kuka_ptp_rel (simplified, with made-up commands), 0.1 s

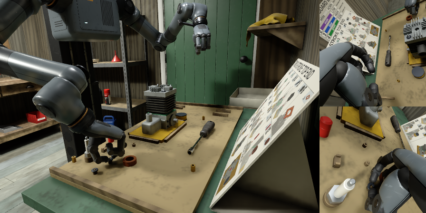R joints 2 51 -22 91 82 -53 -62, 465 -323 21, 0 0 -100, 45 89 0, 4, tips 17 31 108, 25 58 109, 6 44 66, -13 41 58. L joints 16 49 -13 122 69 -78 -16, 517 195 284, 0 0 -100, -55 84 0, 10, tips 18 -28 107, 26 -65 109, 6 -44 75, -13 -40 67. Torso joints 800. Base. Camera 848 -650 301, -53 81 -26, 84 54 -5

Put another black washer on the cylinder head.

R: PTP_REL {A1 -0.48, A2 0.63, A3 0.17, A4 2.23, A5 -0.78, A6 -0.11, A7 2.01}
R: GRIP(0.0)
R: SET_middle({middle_x 0.0, middle_y 0.0, middle_z -1.5})
L: PTP_REL {A1 -0.06, A2 0.02, A3 0.04, A4 0.04, A5 0.02, A6 0.01, A7 -0.01}
L: GRIP(10.2)
